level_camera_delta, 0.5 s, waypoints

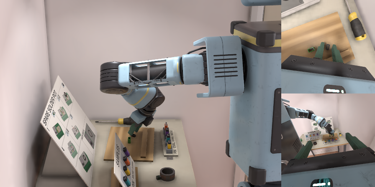R 549 604 1672, -99 10 3, 2 -7 100, 110. L -24 919 1726, -37 88 28, 61 0 80, 26. Base. Camera 955, 0 40 92, 100 -1 0

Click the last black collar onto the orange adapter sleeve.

R500500500 L500511500 B500500500
